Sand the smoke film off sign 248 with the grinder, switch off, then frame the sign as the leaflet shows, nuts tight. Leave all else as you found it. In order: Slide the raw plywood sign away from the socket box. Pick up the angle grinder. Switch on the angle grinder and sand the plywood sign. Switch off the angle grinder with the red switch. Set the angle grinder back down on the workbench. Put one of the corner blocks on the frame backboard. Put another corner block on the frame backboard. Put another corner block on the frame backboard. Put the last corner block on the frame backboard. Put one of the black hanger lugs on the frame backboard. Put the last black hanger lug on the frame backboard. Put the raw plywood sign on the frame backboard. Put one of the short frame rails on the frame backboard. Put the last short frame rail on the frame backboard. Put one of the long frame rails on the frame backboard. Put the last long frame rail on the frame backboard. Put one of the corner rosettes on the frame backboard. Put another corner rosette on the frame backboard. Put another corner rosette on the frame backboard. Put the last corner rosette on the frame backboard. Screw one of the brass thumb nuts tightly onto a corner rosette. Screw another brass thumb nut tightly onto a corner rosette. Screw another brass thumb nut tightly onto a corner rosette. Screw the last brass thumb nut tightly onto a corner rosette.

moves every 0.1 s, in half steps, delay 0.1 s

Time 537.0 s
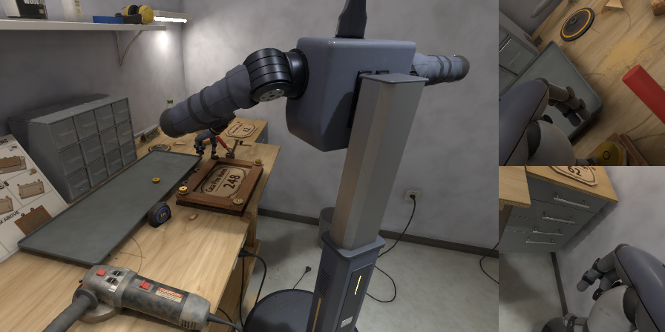C526 R618606585500600500440500580017t515524625i515569626m506544574r491540566l479539560e686527516 L456630540500600500591500459042t510484624i523427625m506426625r490460566l479461559e445568457

L505498534t504495500
L519498530t508496501
R502500501 L531502519t508500501
L535500514t508504501
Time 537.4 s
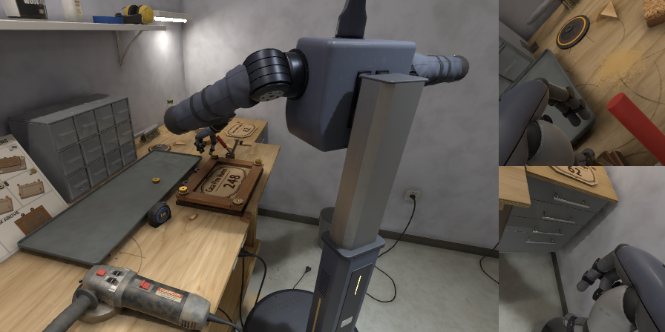C526 R618606586500600500440500580017t515524625i515569626m506544574r491540566l479539560e686527516 L456630546500600500591500459032t511474623i523427625m506426625r490460566l479461559e447567462

L532500511t506507501
L518490504t502507501
L501476496t499503501
L502476477t498501500
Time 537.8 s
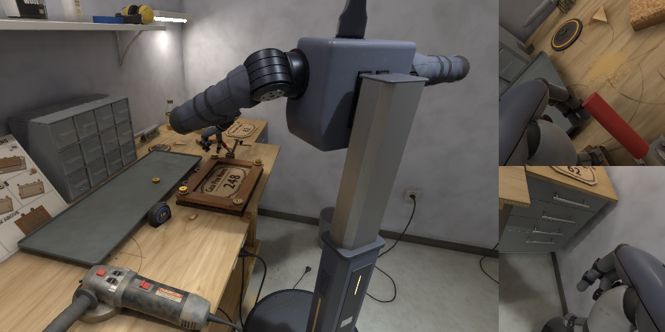C526 R618607586500600500440500580017t515524625i515569626m506544574r491540566l479539560e686527515 L462628548500600500591500459038t518480625i523427625m506426625r490460566l479461559e450569465

L519492452t498500500
L524510451e490504475
L515522476
L504522495
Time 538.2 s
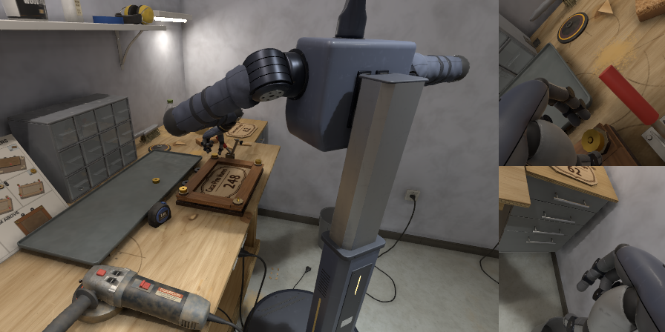C526 R618606585500600500440500580017t515524625i515569626m506544574r491540566l479539560e686527515 L465628540500600500591500459039t516481625i523427625m506426625r490460566l479461559e447568460

R499502502
hold
hold
hold
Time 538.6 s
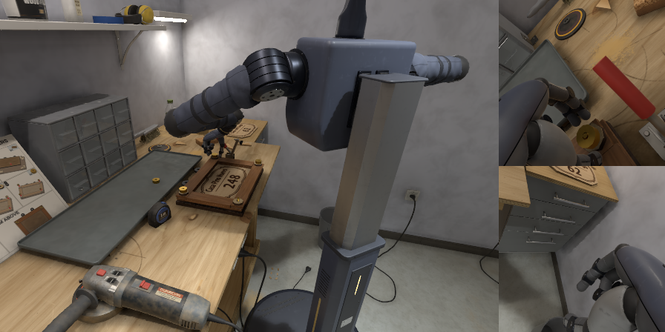C526 R618607586500600500440500580017t515524625i515569626m506544574r491540566l479539560e686527516 L465630540500600500591500459039t516481625i523427625m506426625r490460566l479461559e448569460

L500500500
L499500502500494500500
L499500502500468500500
L500500500500442500500
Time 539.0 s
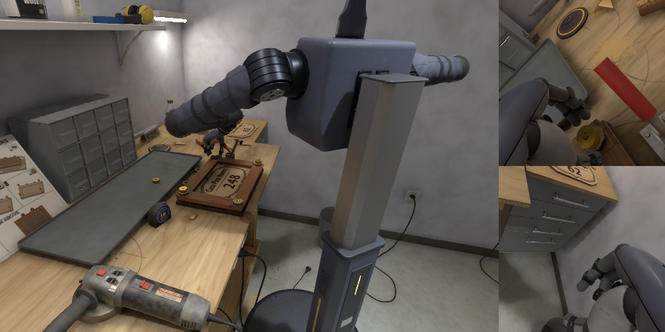C526 R618607586500600500440500580017t515524625i515569626m506544574r491540566l479539560e686527516 L465630540500600500593500464039t516481625i523427625m506426625r490460566l479461559e448569460

L502500501500430500500
L502500501499432502500e544516545
L501500498497458501500
hold
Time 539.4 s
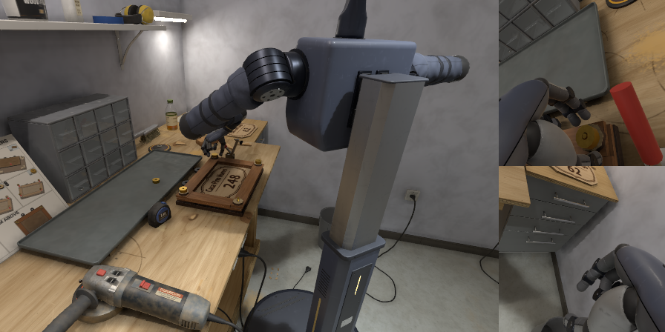C526 R618607586500600500440500580017t515524625i515569626m506544574r491540566l479539560e686527516 L465630540500600500599500511039t516481625i523427625m506426625r490460566l479461559e457574469

L498500499500498500500
hold
L500500500t499495500i500503501m500505500
Lt499487500i500511501m500512500
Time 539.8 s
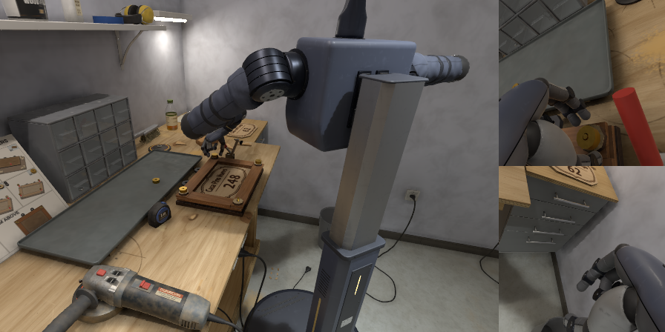C526 R618606586500600500440500580017t515524625i515569626m506544574r491540566l479539560e686527516 L465630540500600500599500514038t516480625i523427625m506426626r490460566l479461559e458574470

Lt500487500i500511500m500513500
L501502498i500510500m500508500
Lt501496498i500500499m500500498
Lt501488496i499502498m500503497r500500497l500500498
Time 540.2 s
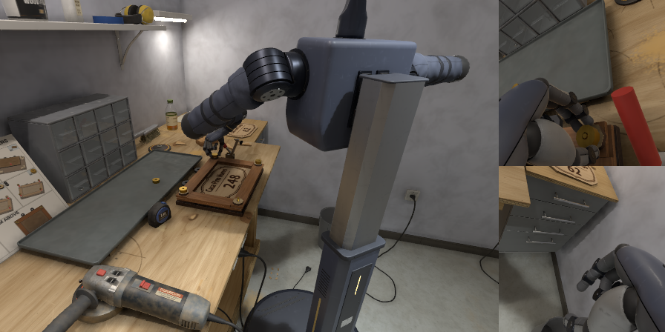C526 R618607586500600500440500580017t515524625i515569626m506544574r491540566l479539560e686527516 L465630540500600500599500514021t515473626i524437626m506436626r490460566l479461559e458574470

Lt502481493i499505497m499506496
L498500499r500500497l501500497
Lt501480494i499510498m500509497r500500497
Lt501481494r500500497l501499498
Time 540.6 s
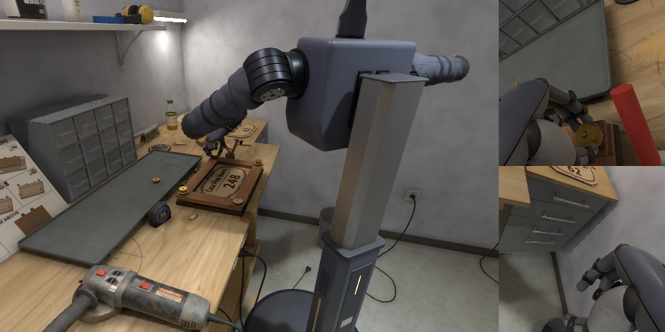C526 R618607586500600500440500580017t515524625i515569626m506544574r491540566l479539560e686527516 L466630540500600500599500514020t515471624i524435625m506436625r490460563l479461557e458574470

Lr500500497l500500498
Lr500500497l500500498
hold
L498500499500508500500r500499497l500499498
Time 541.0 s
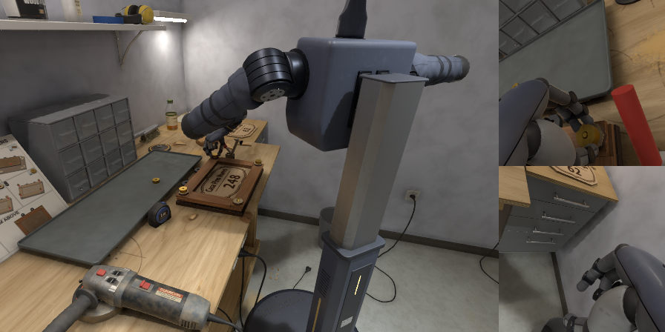C526 R618607586500600500440500580017t515524625i515569626m506544574r491540566l479539560e686527516 L465630540500600500599500514019t515471624i524436625m507437625r490460559l479461554e458574470

L497500501500544500500
L497500501501582498500
L498500499501600498500r500499499l500499499e436464435
L498500499501604498500
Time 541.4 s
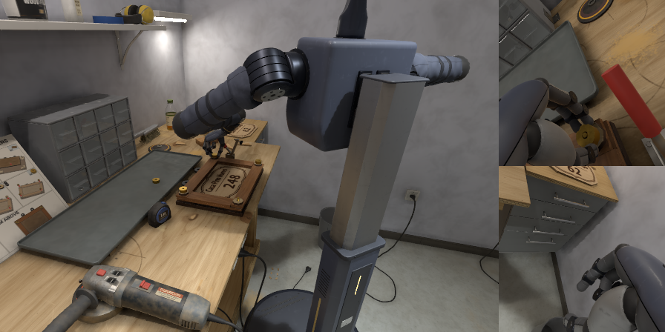C526 R618607586500600500440500580017t515524625i515569626m506544574r491540566l479539560e686527516 L465630540500600500596500472019t515471624i524437625m506437625r490459557l479460552e452572464

L497500501501604498500
L500500500501604498500m499506498r499499499l500499499e452452439
L500500500501604498500
L500500500501602498500
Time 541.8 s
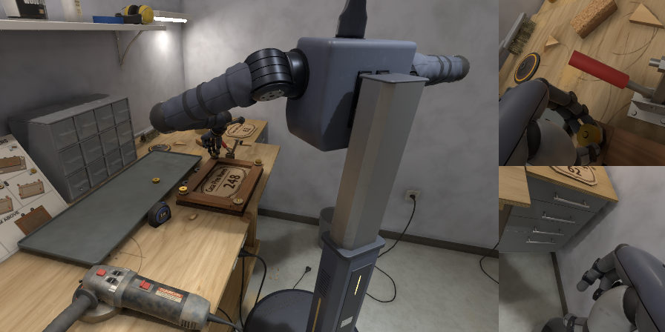C526 R618606586500600500440500580017t515524625i515569626m506544574r491540566l479539560e686527516 L465630540500600499548499412019t517471624i524436626m506438625r490458556l478458551e440563451

L500500500501586498500e475446487
L500500500501570498500t498481494i498511496r500499500
L500500500501562498500e488452515
L500500500501558498500
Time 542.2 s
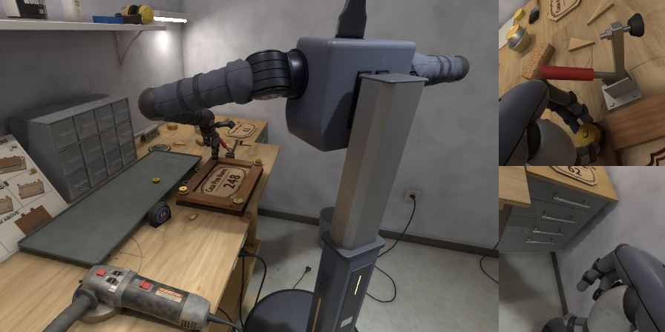C526 R618607586500600500440500580017t515524625i515569626m506544574r491540566l479539560e686527516 L465630540500600499483499401019t517470624i523435626m505438625r490457556l478458551e434549448

L500500500501554498500t497482494
L500500500501550498500
L500498500500550500500e508522507
L500498500500540500500
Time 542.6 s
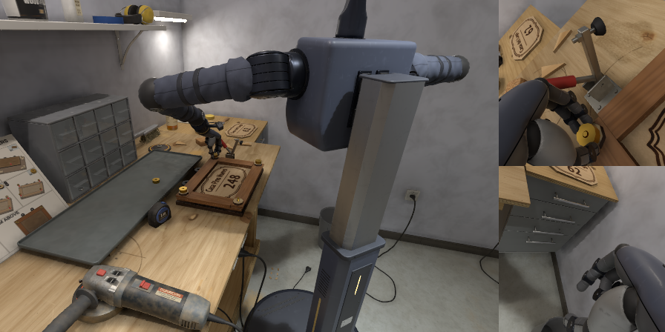C526 R618607586500600500440500580017t515524625i515569626m506544574r491540566l479539560e686527516 L465630540500600499451499413018t517470624i523435625m505438625r490457556l478458551e434546451

L500498500503520499500t496482494
hold
hold
hold
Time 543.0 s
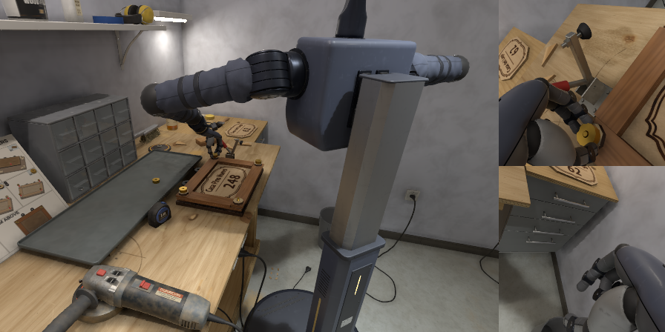C526 R618607586500600500440500580017t515524625i515569626m506544574r491540566l479539560e686527516 L465630540500600500440500420018t516470624i523435625m505438625r490457556l478458551e435550451

hold
L502498501
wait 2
Lt498491498i500506499m501503499
L500498500500496500500t501500500i500500501m500501500
L501498498498476499500t500501500i500498500m500498500
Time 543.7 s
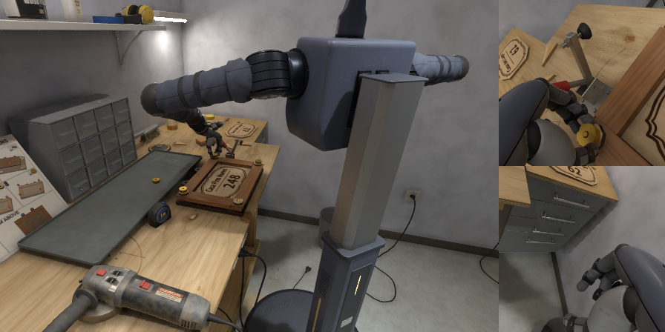C526 R618607586500600500440500580017t515524625i515569626m506544574r491540566l479539560e686527516 L465630540500600500440500420019t515471624i523435626m506438625r490457556l478458551e435550451

L501500498497456501500t500502500i499497500m499497500e493484491
L501500498499448502500t500503499i500496499m500496499e496504482
L503500499500444500500t500508500i500492500m500491500r500501502l500501501e502532471
L503500499500442500500t500508500i500494500r500500504l501503503e511554470
